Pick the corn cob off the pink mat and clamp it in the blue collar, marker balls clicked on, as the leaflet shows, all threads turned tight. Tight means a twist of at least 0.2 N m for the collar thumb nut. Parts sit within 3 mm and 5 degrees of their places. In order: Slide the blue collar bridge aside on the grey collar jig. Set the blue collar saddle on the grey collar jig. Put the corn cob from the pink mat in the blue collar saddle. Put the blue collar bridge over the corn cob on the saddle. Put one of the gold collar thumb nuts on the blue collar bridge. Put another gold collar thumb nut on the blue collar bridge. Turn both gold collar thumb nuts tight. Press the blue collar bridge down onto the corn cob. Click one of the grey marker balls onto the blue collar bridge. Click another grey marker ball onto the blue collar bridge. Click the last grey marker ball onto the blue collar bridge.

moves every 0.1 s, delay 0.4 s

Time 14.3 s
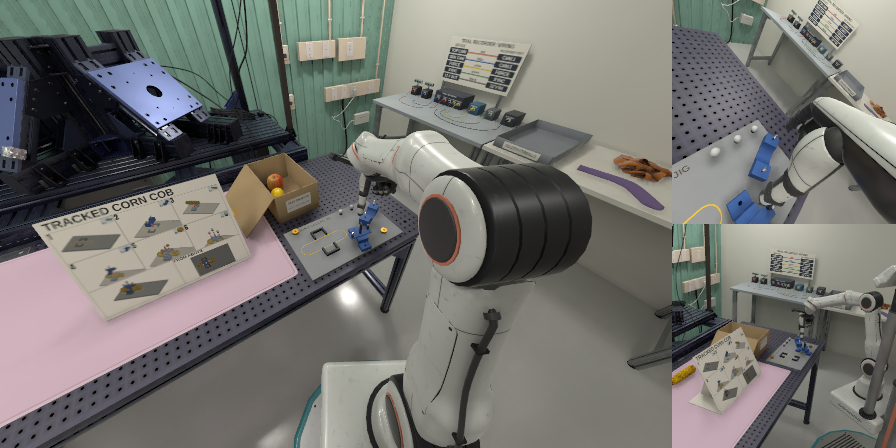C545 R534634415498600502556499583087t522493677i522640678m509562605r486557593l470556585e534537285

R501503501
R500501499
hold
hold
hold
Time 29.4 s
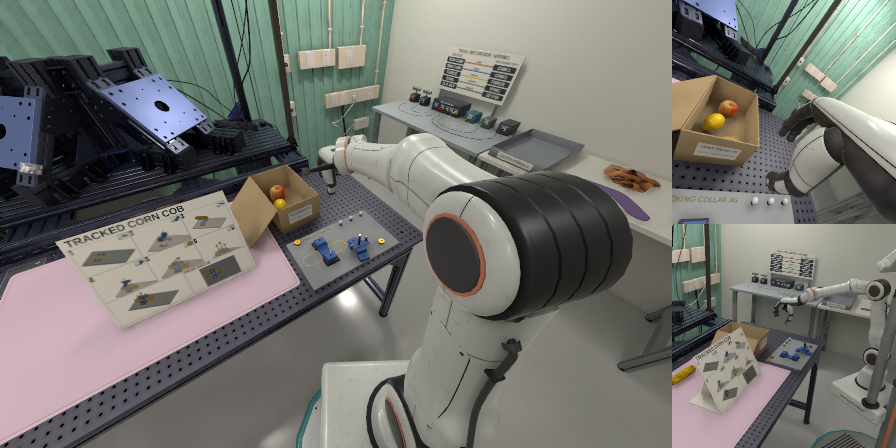C545 R493619420492596527479472594074t521519676i533614678m509614678r486557594l470555585e533537278

R501479499e500480500
R501480499e500480500
R501480499e500480500
R501480499e500480500
R501479499e500480500
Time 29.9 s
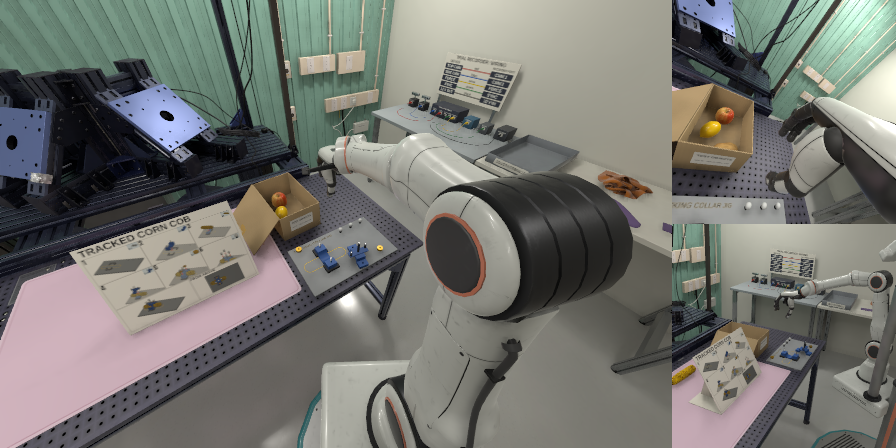C545 R493619420492596527479472594074t521519676i533614678m509614678r486557594l470555585e533537278

R501479499e500480500
R501479499e500480500
R501479499e500480500
R500481499e500480501
R500486499e499481502
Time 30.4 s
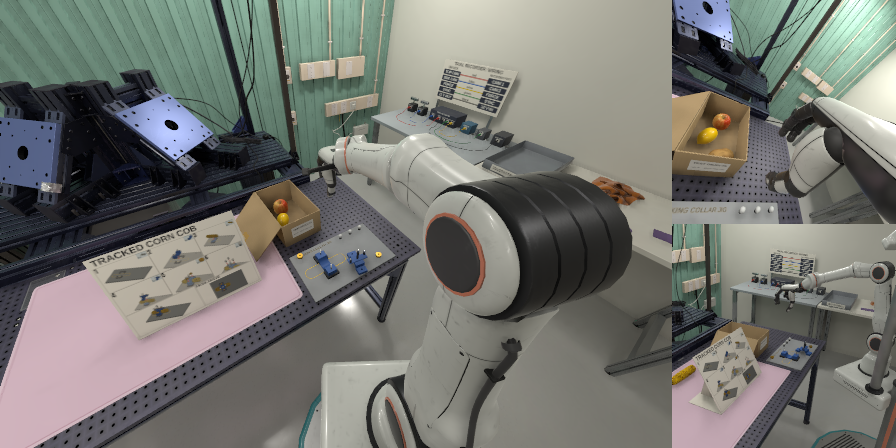C545 R493619420492596527479472594074t521519676i533614678m509614678r486557594l470555585e533537278

R501493499e499488502
hold
hold
hold
hold
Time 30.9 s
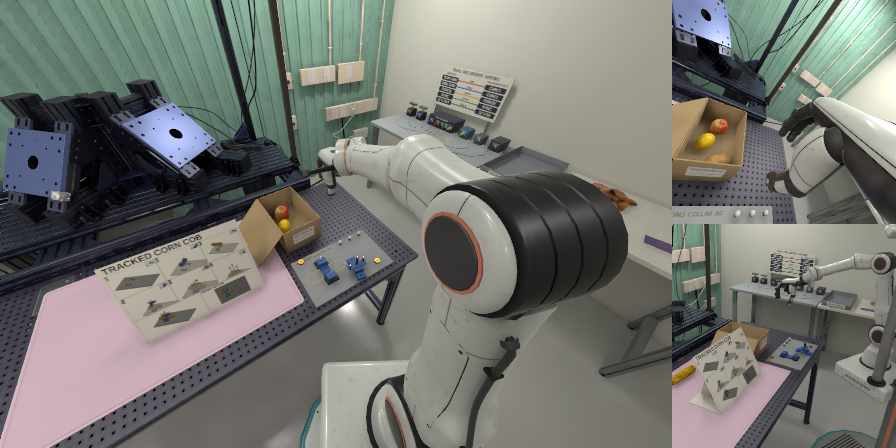C545 R493621420492596527479472594074t521519676i533614678m509614678r486557594l470555585e533536278

hold
B500502502
B501508507
B503518514
B505529523
B506538531
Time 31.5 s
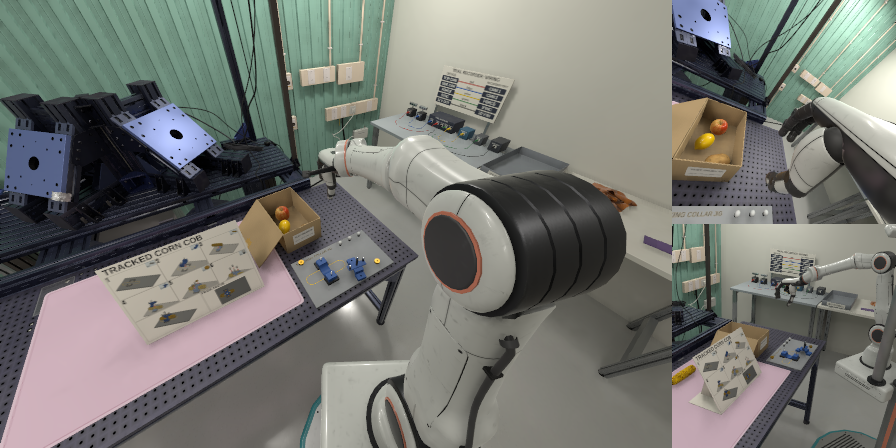C545 R493621420492596527479472594074t521519676i533614678m509614678r486557594l470555585e533536278

B506546537
B506553543
B507558548
B508562551
B508565553
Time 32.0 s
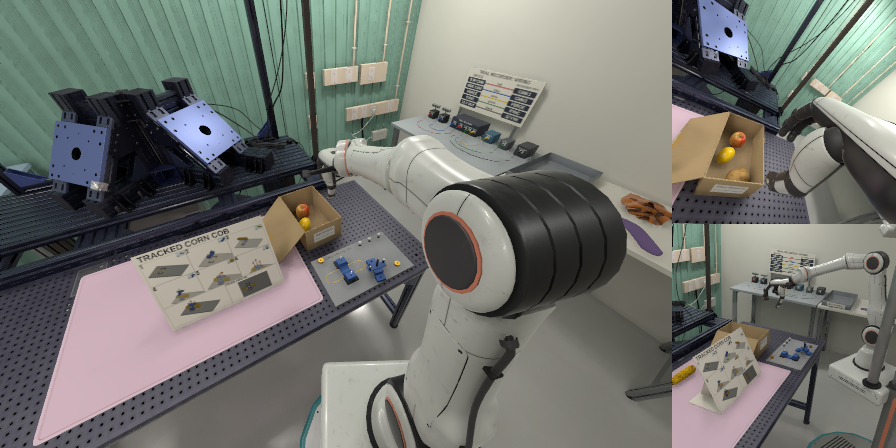C545 R493621420492596527479472594074t521519676i533614678m509614678r486557594l470555585e536536278

B508567555
R500498498 B508566555
B507563553
B507560550
B507556546
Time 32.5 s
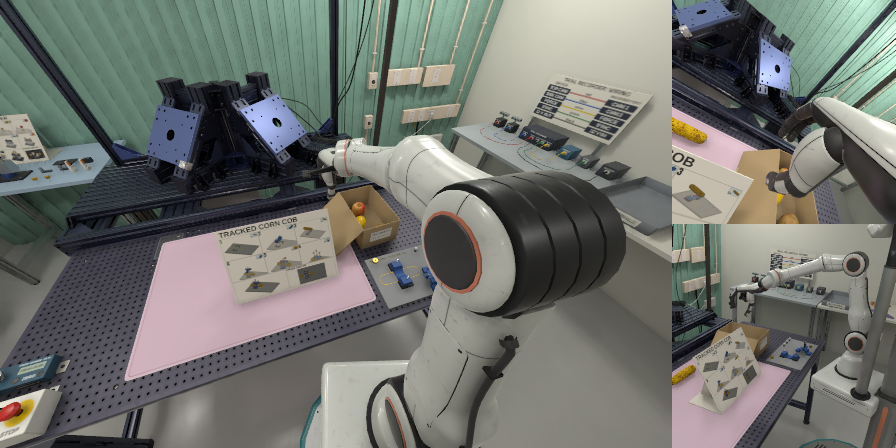C545 R493621420492596526479472594074t521519676i533614678m509614678r486557594l470555585e538536278

B507549540
B506540533
B504532527
B503522519
B502512510
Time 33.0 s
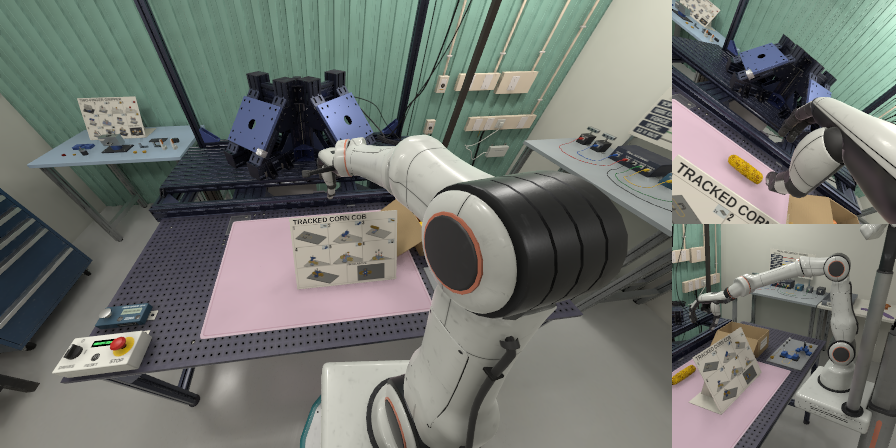C545 R494621420493596527479472594074t521519676i533614678m509614678r486557594l470555585e537536278

hold
hold
hold
hold
R502500502499500500500t500501500i500499500m500499500
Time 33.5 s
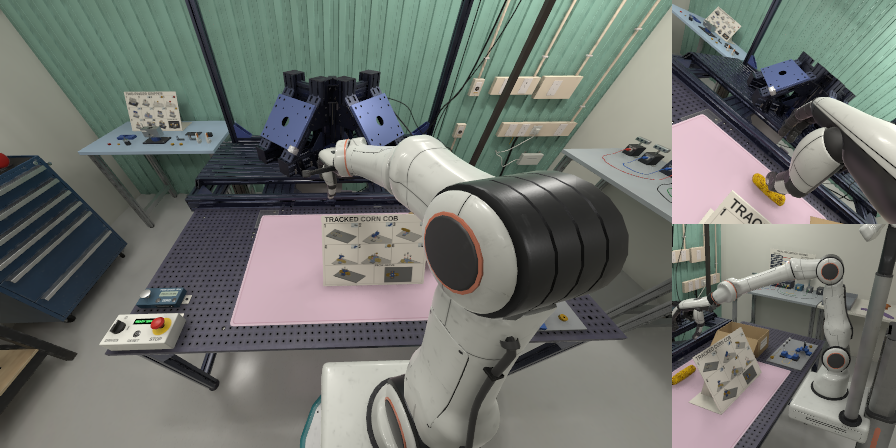C545 R494621420493596527479472594074t521519676i533614678m509614678r486557594l470555585e534536278

R505500506499501500500
R508502513497502500500
R511504519495502500500
R516507528494503499500
R518510533492504499500
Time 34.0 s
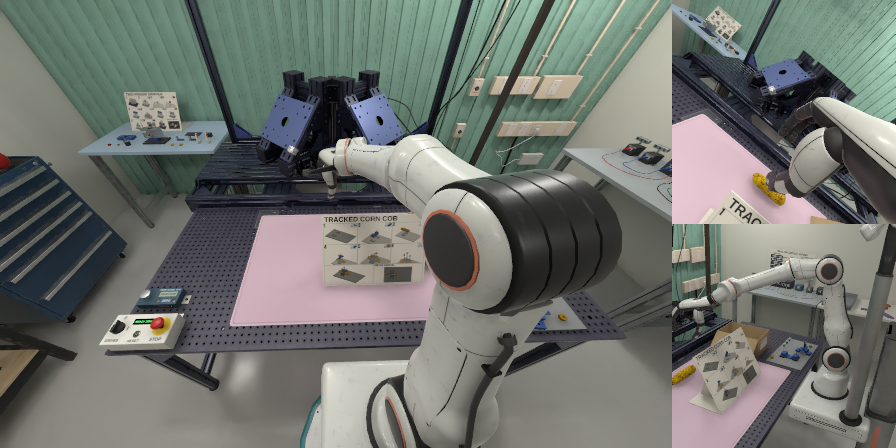C545 R494621421492596526479473594073t521519676i533614678m509614678r486557594l470555585e533536279

R519515535491504499500
R519520536491505499500
R517526532491505499500
R515532528491505498500
R512537522492505498500
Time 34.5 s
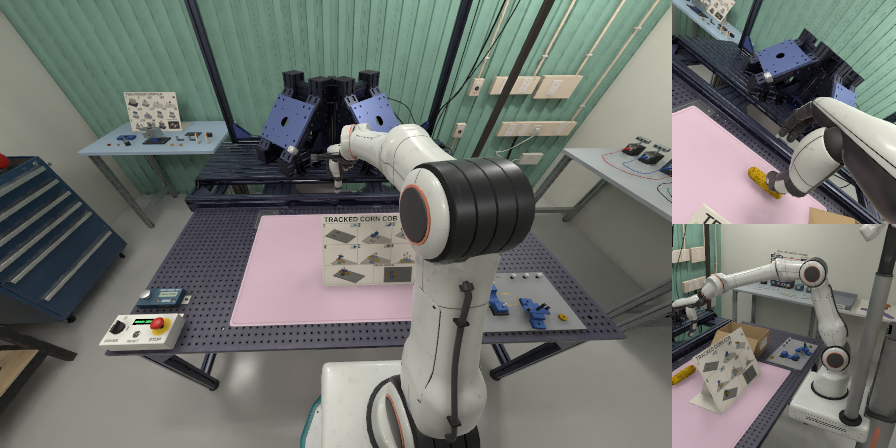C545 R501626435495599513484486598072t521520676i533613678m509613678r486557594l470555585e532541293

R509541518492505498500
R508545516493505498500
R507546514494504498500
R506546512495503498500
R505546510497502499500
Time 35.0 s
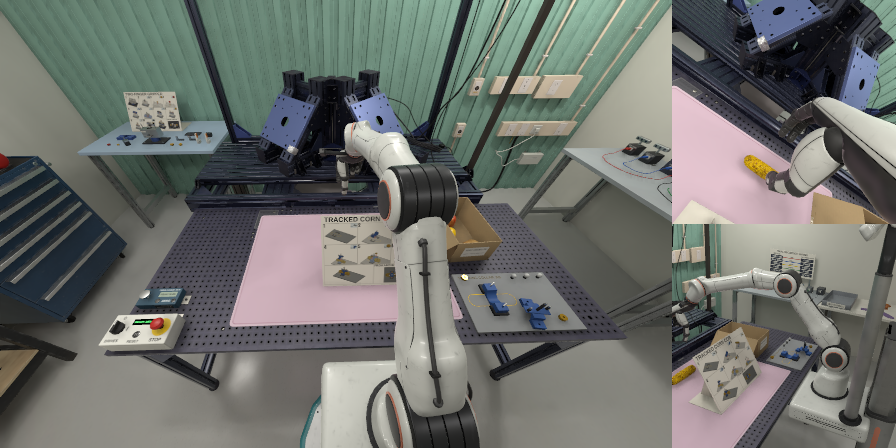C545 R509644450497600494493506600072t521520676i533613678m509613678r486557594l470555585e531556318

R503546507499501499500
R502544505
R501539503501500500500
R501532501
R500524501
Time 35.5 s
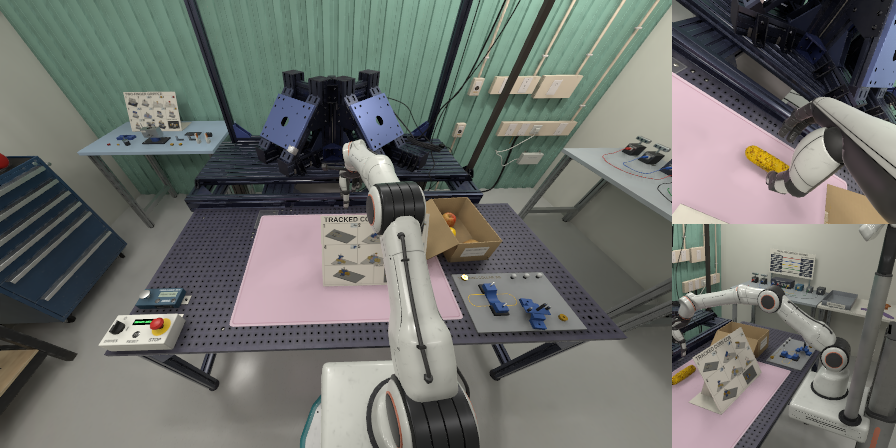C545 R513670456499598482499518598072t521520676i533613678m509613678r486557594l470555585e530575334

R500517500
R500510499
R501505499
hold
hold
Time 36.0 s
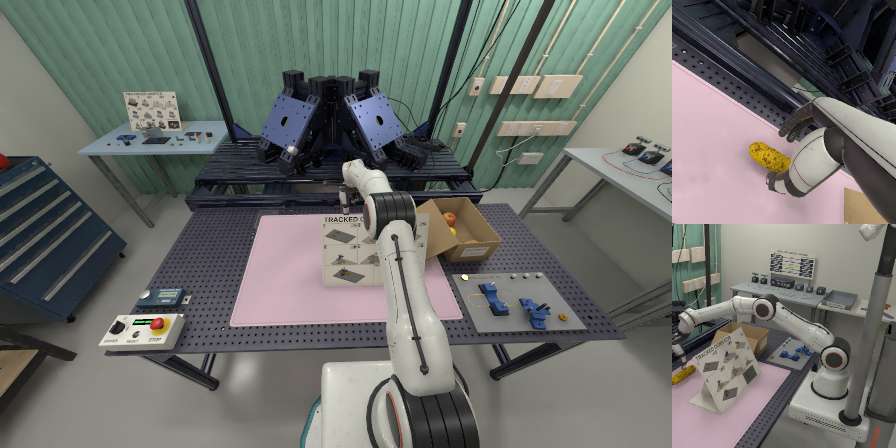C545 R513688458500598482499518598072t521520676i533613678m509613678r486557594l470555585e529585339

R500499499
hold
hold
hold
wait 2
R500499498
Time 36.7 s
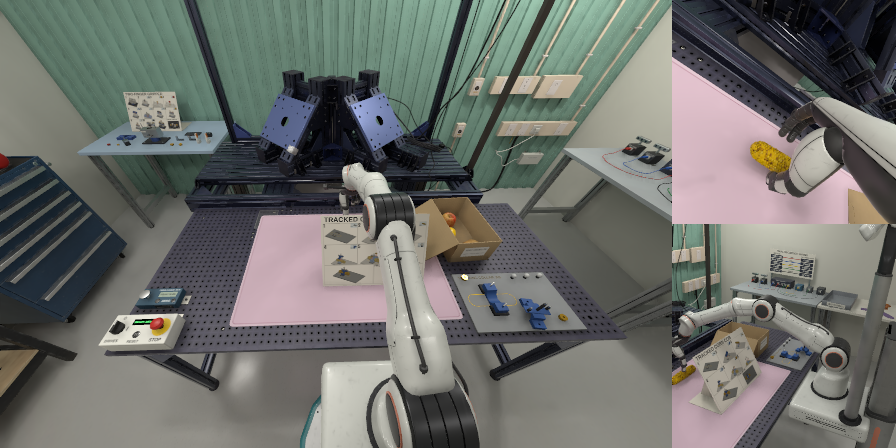C545 R513691458500598483499517598072t521520676i533613678m509613678r486557594l470555585e529586340

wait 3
R501501499
R501503500
R501509500
R502513499500501500500
R502516499
R501516500
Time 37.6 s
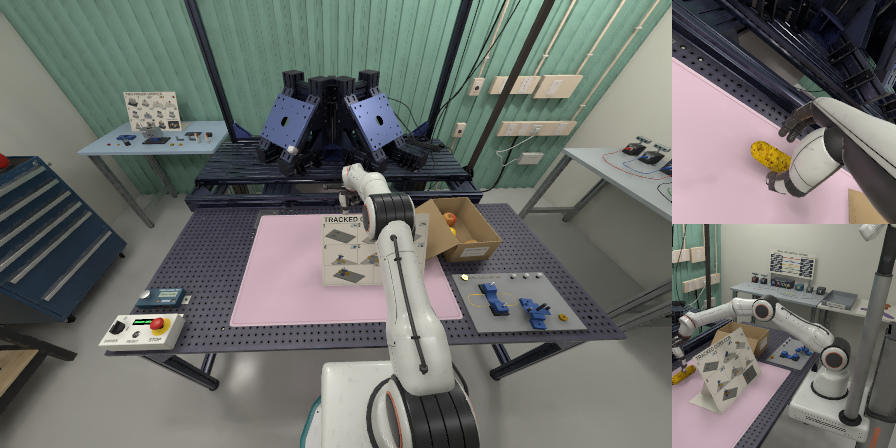C545 R513691458500598483499517598072t521520676i533613678m509613678r486557594l470555585e529586340

R501516499
R501516499
R501511499
R500507499
hold
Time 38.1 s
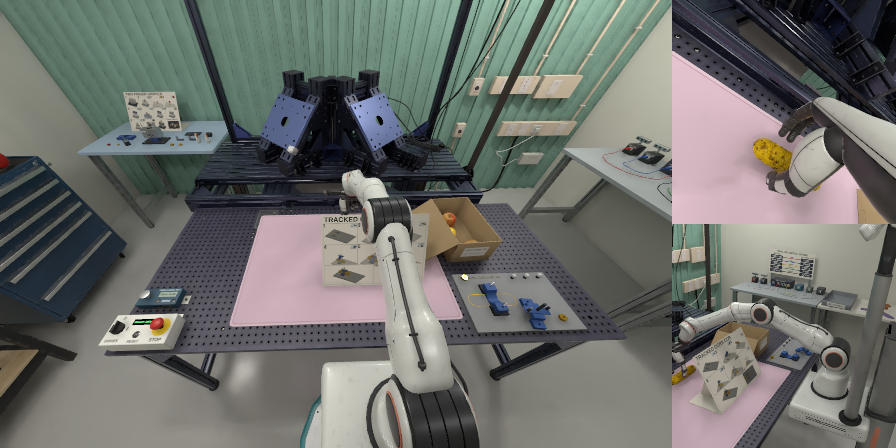C545 R513700458500598482500518598072t521520676i533613678m509613678r486557594l470555585e529590341

R500500499
hold
Rt500503500i500498500m500497500
Rt500508500i500492500m500492500
Rt500512500i500488500m500488500
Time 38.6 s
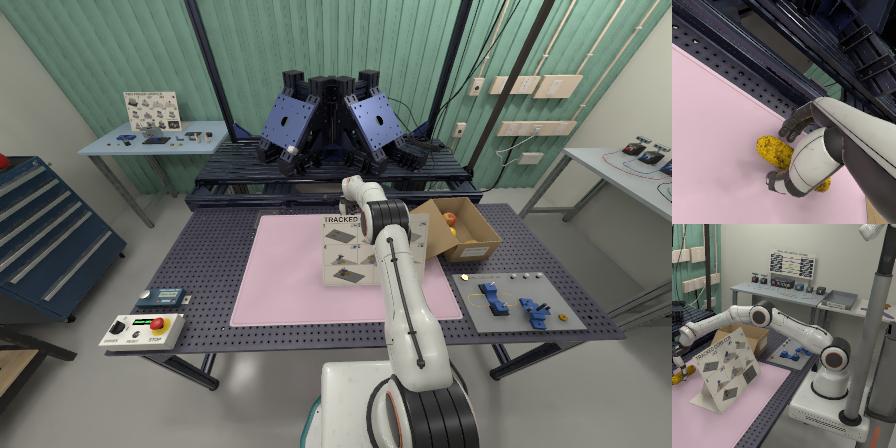C545 R513705458500598482500518598072t521520676i533613678m509613678r486557594l470555585e529593342

Rt500511500i500489500m500488500
Rt500510500i500489500m500488500
Rt500509500i500489500m500490500
Rt500503499i501500500m500498499r500500499
R501499499t501516496i499497499m500494497r500500496l500501497
Rt503529492i499492497m499489495l501500496
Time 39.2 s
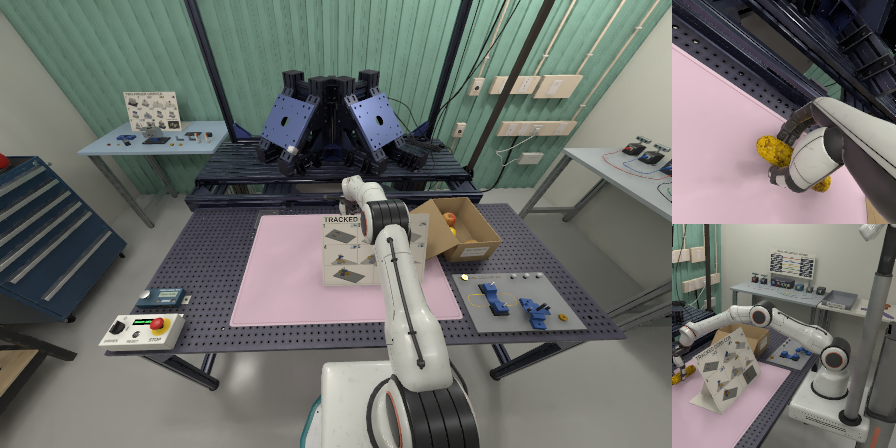C545 R513705458500598483500517598047t521532677i533601678m509600678r486557594l470555585e529593342

Rt502531491i498487496m499485494r500500496l501501496
Rt502532491i498484496m499482494r500500496l501501496
Rr500500496
Rr500501496l500501497
Rr500501496l500501497
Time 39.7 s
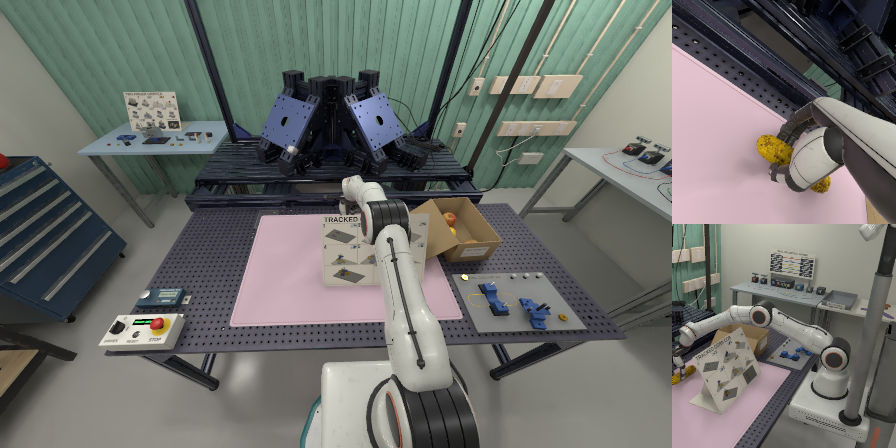C545 R513705458500598482500518598042t522535676i533598678m509598678r486557591l470556582e529593342

hold
Rr500501496l500501497
R501497499
R501495499r499501497l500501497
R501492499
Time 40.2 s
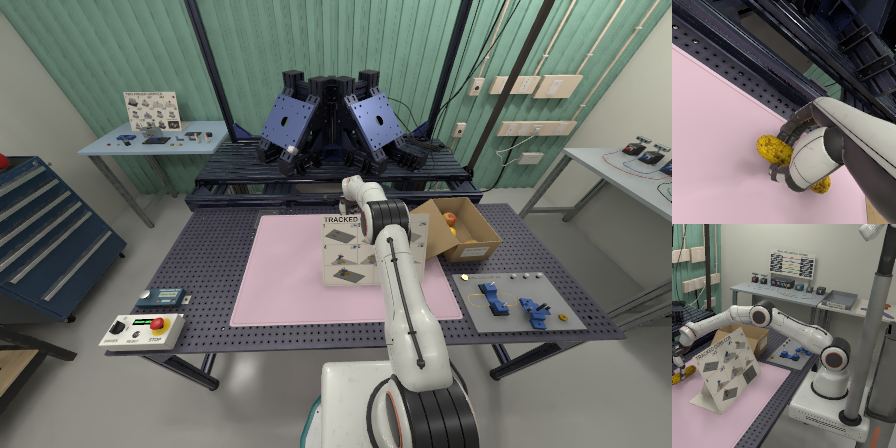C545 R513705458500598483500517598042t522534676i533597677m509597678r486558585l470558576e529593342

R500488499t502532491r499502498
R501480498501500500500
R501473498502499500500
R502467497502499500500
R502462497503499500500
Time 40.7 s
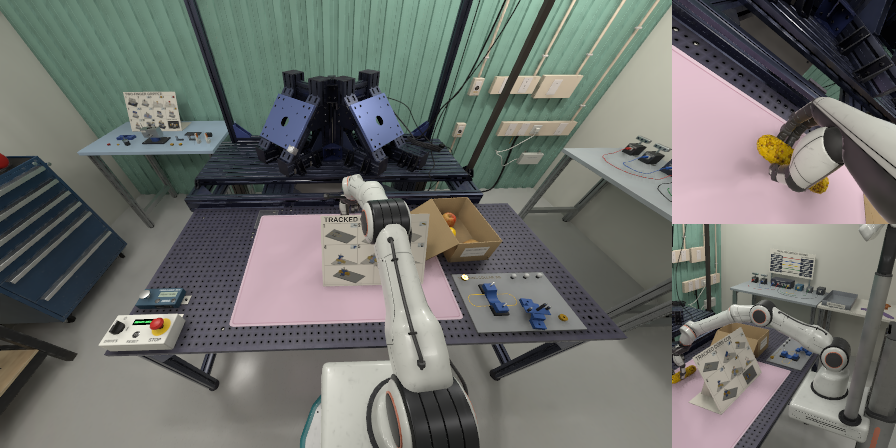C545 R513703458499598483500517598042t522534676i533597677m509598678r486559581l469559573e529592342

R503457496504499500500
R503454495504498500500
R503453493504498500500
R503453492504498500500
R504453491505498500500
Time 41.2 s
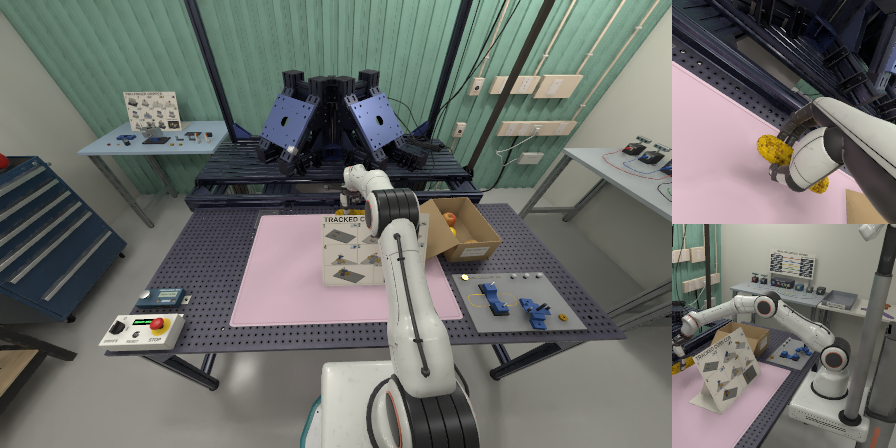C545 R514687457499599488499512599042t522534676i533597677m509598678r485560580l469559572e530582337

R504453489505498500500
R504453486504498500500
R505452483504499500500
R505454482505499500500
R505455480505498500500t501532490r500501499
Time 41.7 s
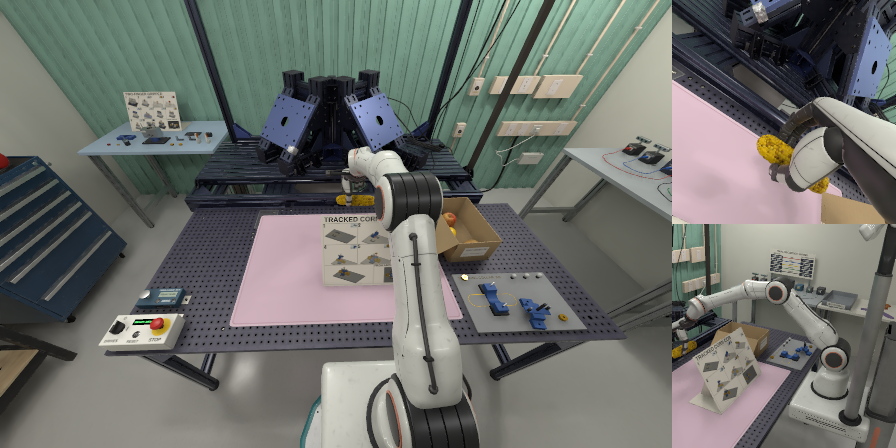C545 R515662454499600498495502600042t522534676i533597677m509598678r485560580l469559572e532565326

R505460478504498500500
R505463476504498500500
R506469474504498499500
R507473472504498499500
R507479472503498500500
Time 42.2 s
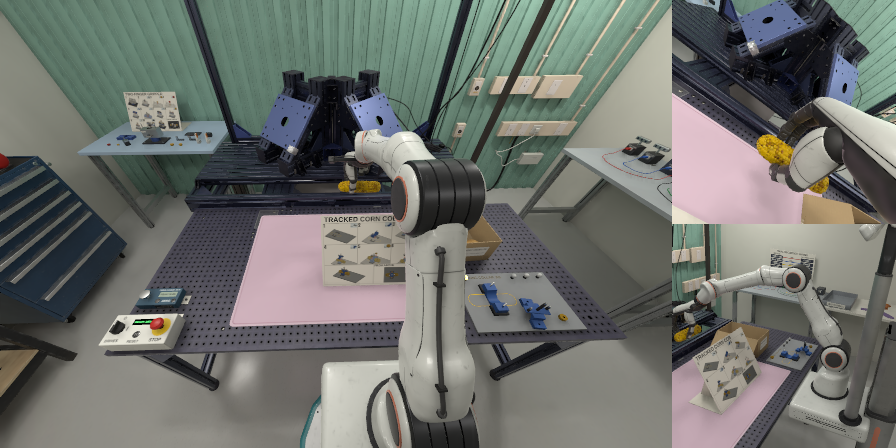C545 R517638445498600508492491599042t522534676i533597677m509597678r486560580l469559572e534550310

R507483474503499500500
R506488479502499500500
R504491483501499500500
R503494488
R502495492500500499500
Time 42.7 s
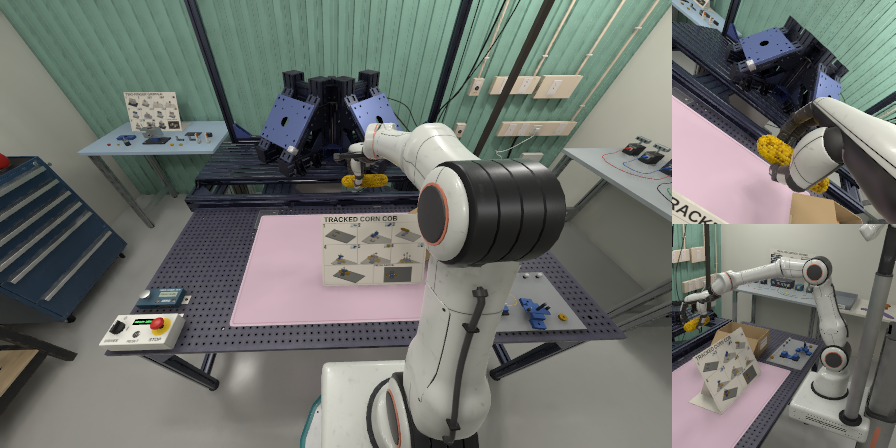C545 R520623432498598517489482598041t521534676i533597677m509598678r486561579l469559572e536539291

hold
R501498498
hold
hold
Rt501532491m499482493
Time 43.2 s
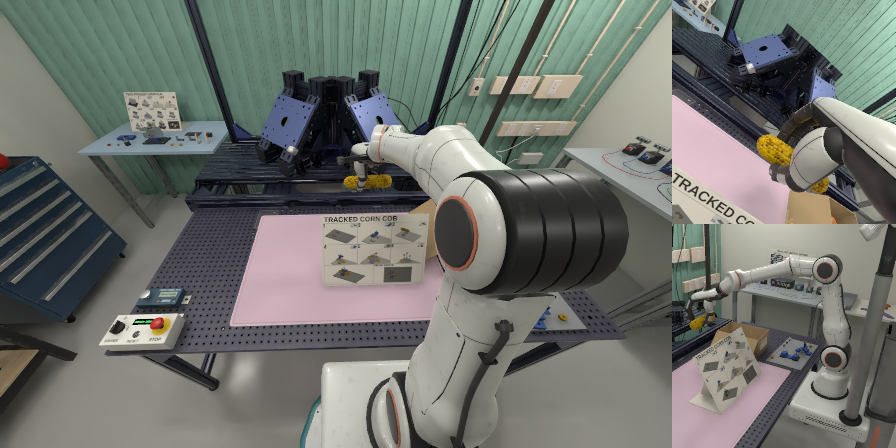C545 R522620425498598520488480597041t521534676i533597677m509598678r486561579l469559572e537536281

B497494492
B492483478
B486472463
B481463450
B476455439
R501498498 B473450432
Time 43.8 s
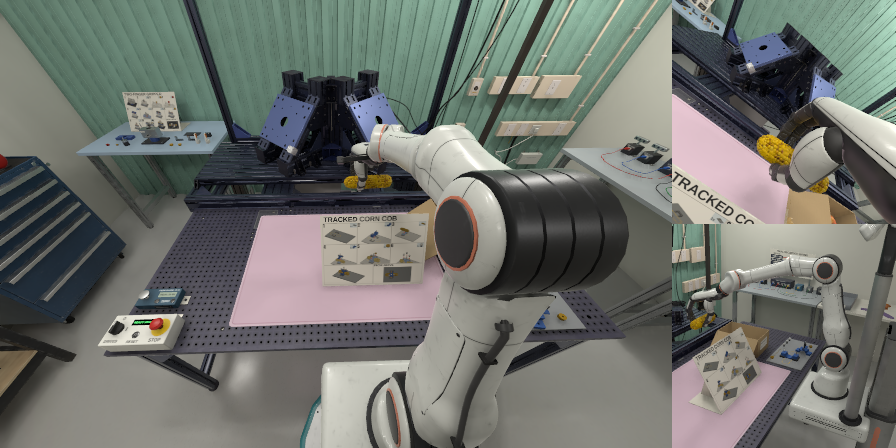C545 R522620425499598520488480597041t521534676i533597677m508598678r486561579l469559572e538536281

B472449430
B474451433
B476455437
B479461445
B484469457
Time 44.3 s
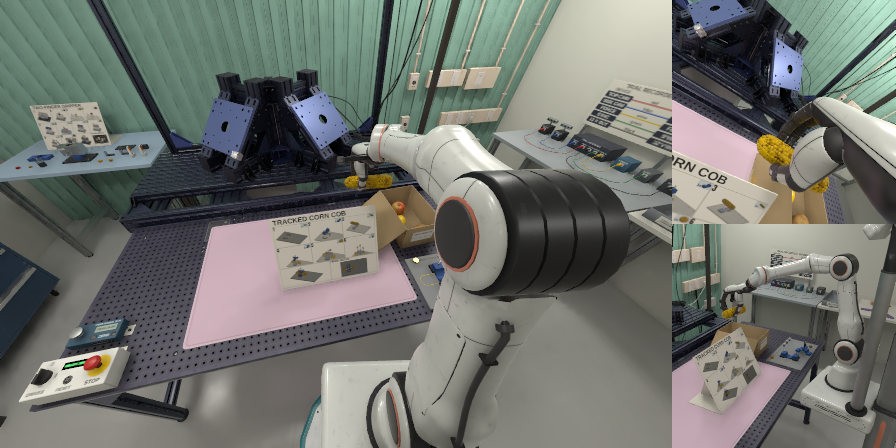C545 R522620425499598519488481597041t521534676i533597677m508598678r486561579l469559572e537536281

B490480472
B496491487
hold
hold
hold
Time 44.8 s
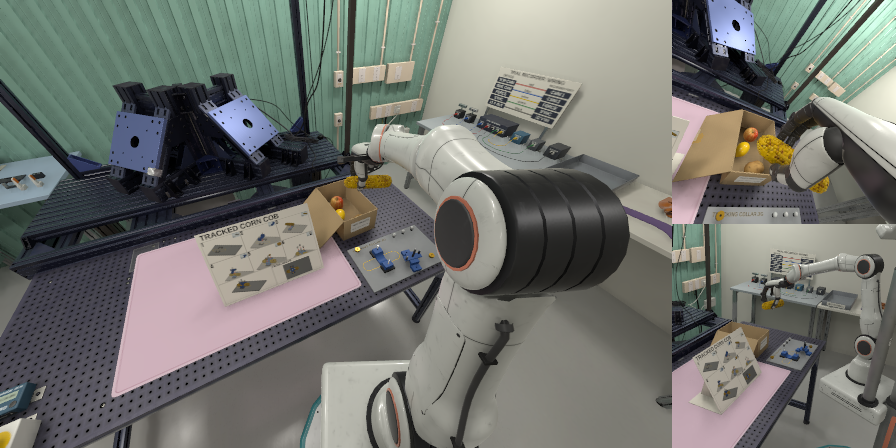C545 R521620425497598520488480597041t521534676i533597677m508597678r486561579l469559572e536536282

hold
R502500497
R502502494501500498500
R504507490502499496500
R505512485503499495500
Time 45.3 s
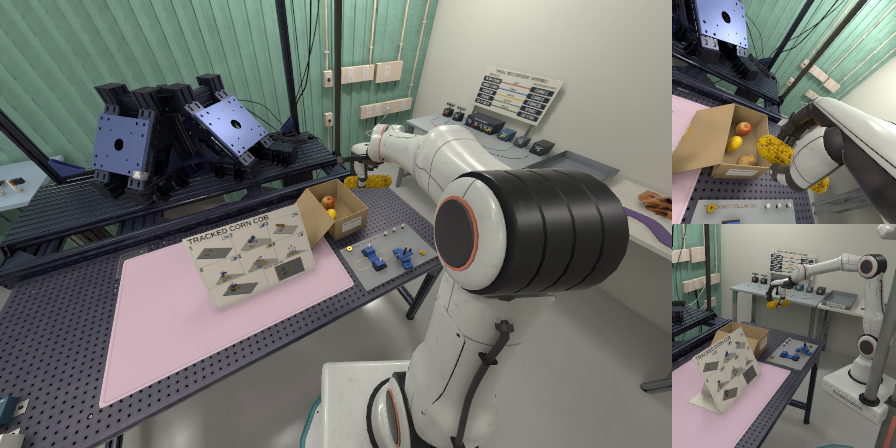C545 R522620425498598520488480597041t521534676i533597677m508598678r486561579l469559572e537536281

R507519481505498494500
R508525479505497493500
R509528479505497493500
R509528481505497493500
R509526483504496494500
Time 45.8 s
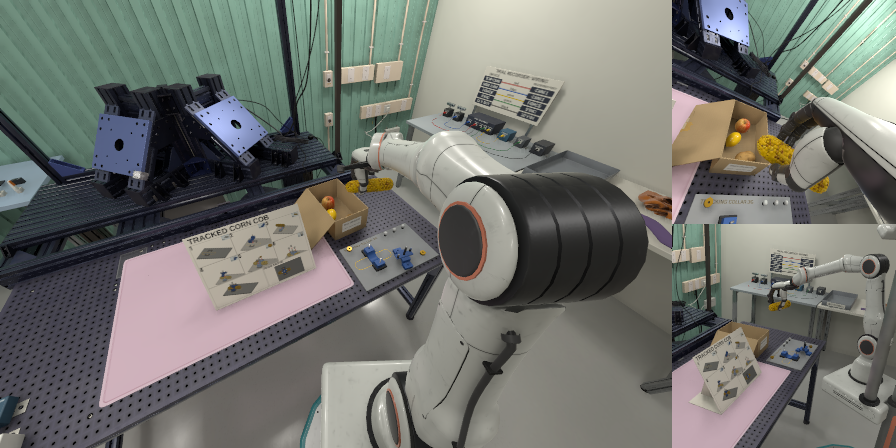C545 R523624422503597522486478597041t521534676i533597677m508598678r486561579l469559572e537536278

R507522486502496496500
R504518489501497498500
R504517491501497499500
R505517491501497498500
R506520491501496498500
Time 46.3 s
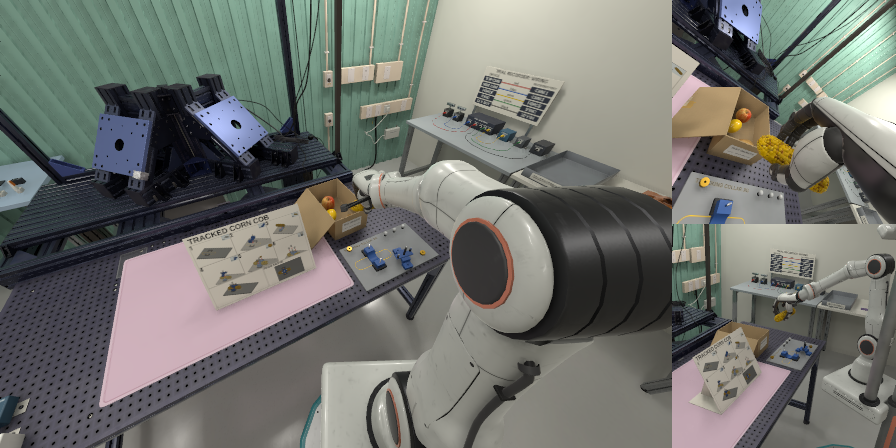C545 R528639412512594532477471593041t521534676i533597677m508597678r486561579l469559572e537535273

R507530487502494499500
R509540484502492501500
R510546483502492503500
R509546485501492505500
R509544487499492506500
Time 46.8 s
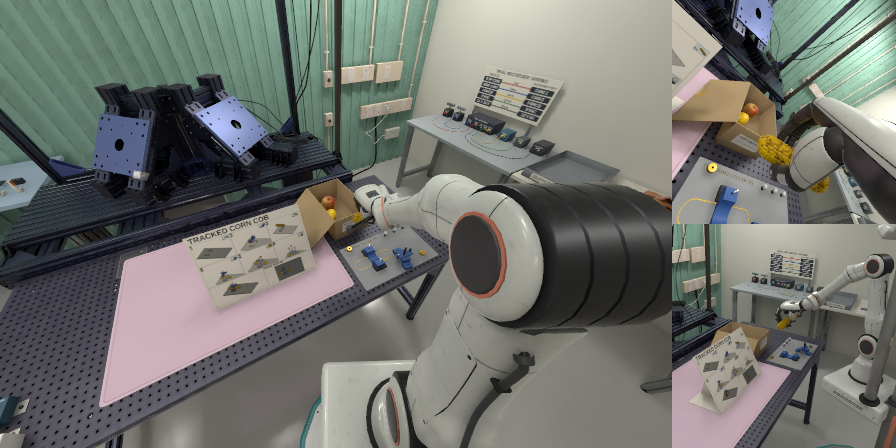C545 R530650408513592536470469590041t521534676i533597677m508597678r486561579l469559572e538535275

R508542488498493507500
R507536491498495508500
R506530493499496507500
R504522494500497504500
R503515496501498502500
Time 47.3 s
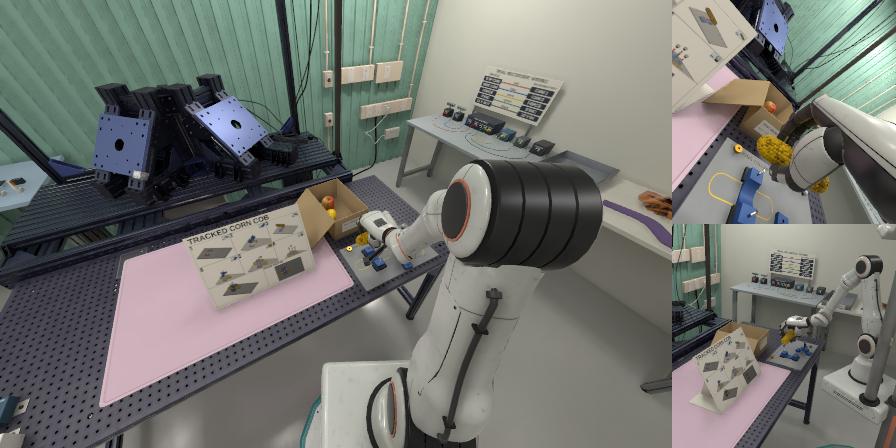C545 R534674400501592539459465584041t521534676i533597677m508597678r486561579l469559572e543540292

R502509498
R500504499
Rt501532491i499486497m500481492
hold
hold
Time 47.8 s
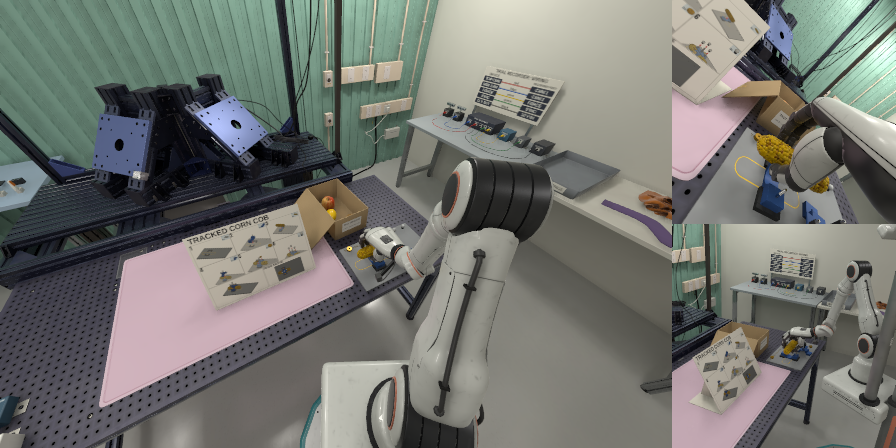C545 R535689396488592537456461581041t521534676i533597677m508597678r486561579l469559572e551549307

R501500499
R501503500
R501508500
R500511500500500501500
R500513500
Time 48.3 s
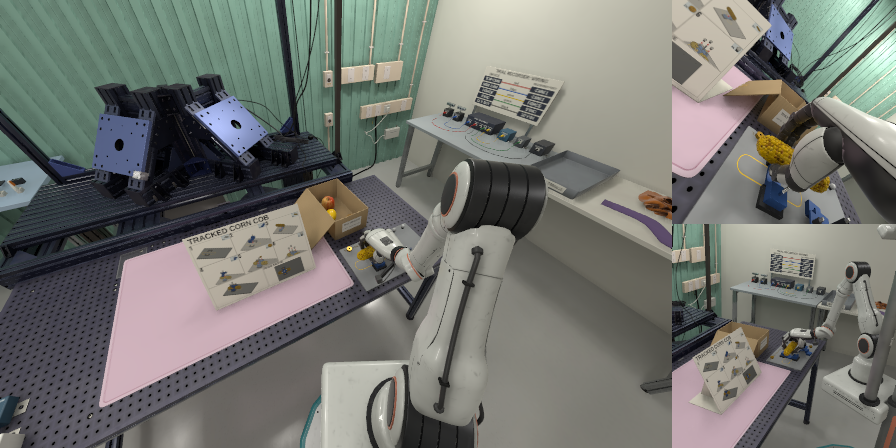C545 R535691396488592537456461581041t521534676i533596678m509597678r486561579l469559572e551550308

R501513500
R501510499
R500506499
R500501499
hold
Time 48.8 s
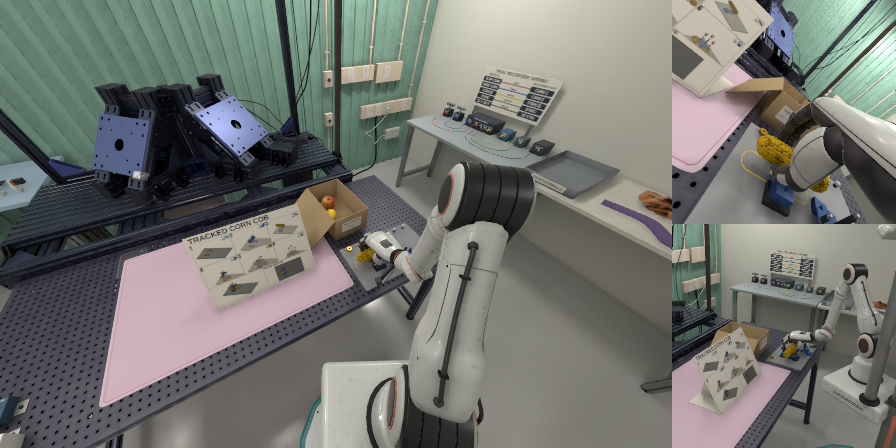C545 R535696397487592537457461581041t521534676i533596678m509597678r486561579l469559572e553553313

hold
R500499499
R499500499501501500500
R499501499501502500500
R499502499
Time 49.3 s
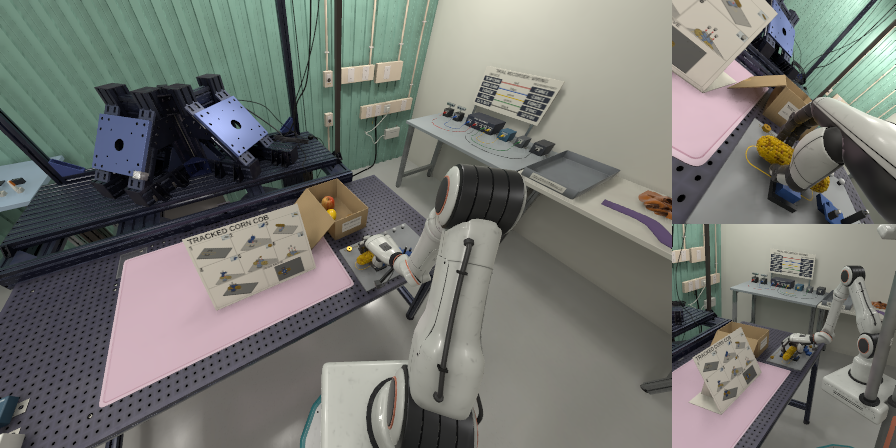C545 R535700397487592537457461581041t521534676i533596678m509597678r486561579l469559572e554556316

R500503499
R500503499
R500498499
hold
hold
